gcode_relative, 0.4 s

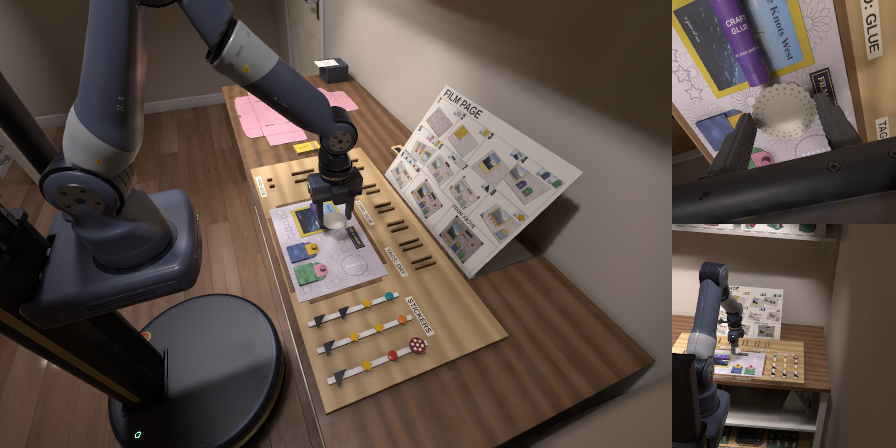R 490 -63 83, 0 0 -100, 100 -5 0, 58. Base. Camera 307 -550 594, 25 65 -72, 94 -35 1

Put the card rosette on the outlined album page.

G91 G1 X10.9 Y-89.9 Z-21.2 A0.0 B0.0 C0.0 S54.1
